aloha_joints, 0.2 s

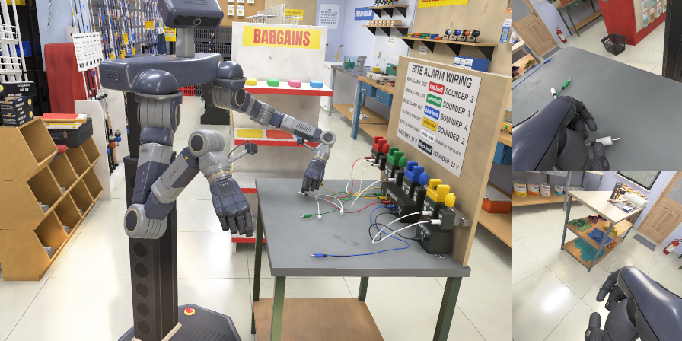R joints 67 28 -47 126 14 -105 43, 422 -343 184, 19 18 -97, 70 -71 0, 8, tips 17 30 106, 18 63 108, 7 44 74, -10 40 66, -21 39 60. L joints 81 67 -99 70 108 -87 -91, 348 385 18, -23 -3 -97, -14 99 0, 9, tips 17 -30 106, 18 -64 108, 6 -44 74, -10 -41 66, -21 -39 59. Torso joints 627. Base. Camera 793 -1163 661, -37 87 -33, 91 41 5
[1.418, 1.170, -1.733, 1.213, 1.885, -1.524, -1.581, 0.09, 0.017, -0.030, 0.106, 0.018, -0.064, 0.108, 0.006, -0.044, 0.074, -0.010, -0.041, 0.066, -0.021, -0.039, 0.059, 1.166, 0.491, -0.827, 2.200, 0.244, -1.825, 0.757, 0.09, 0.017, 0.030, 0.106, 0.018, 0.063, 0.108, 0.007, 0.044, 0.074, -0.010, 0.040, 0.066, -0.021, 0.039, 0.060, 0.627, 0.000, 0.000, 0.000]

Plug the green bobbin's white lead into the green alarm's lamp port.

[1.402, 1.144, -1.741, 1.170, 1.873, -1.520, -1.592, 0.09, 0.017, -0.030, 0.106, 0.017, -0.064, 0.107, 0.006, -0.044, 0.074, -0.010, -0.041, 0.066, -0.021, -0.039, 0.059, 1.165, 0.491, -0.827, 2.198, 0.243, -1.824, 0.757, 0.09, 0.017, 0.031, 0.106, 0.018, 0.063, 0.108, 0.007, 0.043, 0.073, -0.010, 0.040, 0.066, -0.021, 0.039, 0.059, 0.627, 0.000, 0.000, 0.000]
